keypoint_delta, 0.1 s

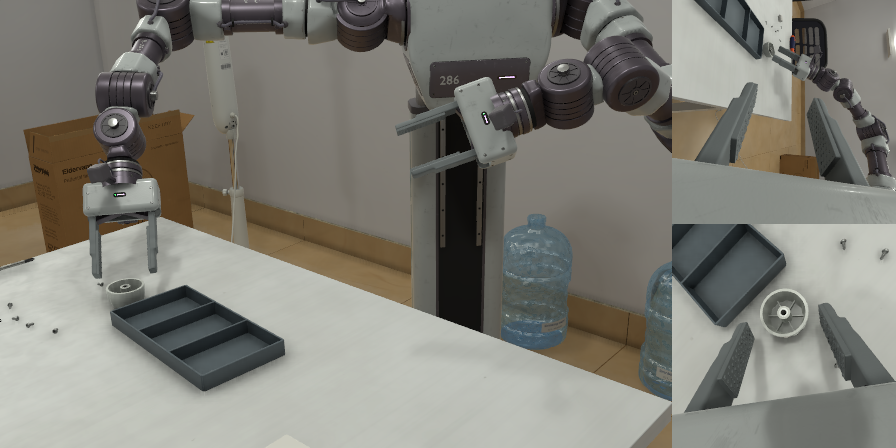R -336 443 1050, 10 75 -65, -99 0 -15, 70. L 84 271 1018, -95 30 -2, -27 -82 50, 54. Camera 488, -2 34 94, 100 4 0

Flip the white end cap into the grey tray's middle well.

R502519486500499499500499499 L500500500
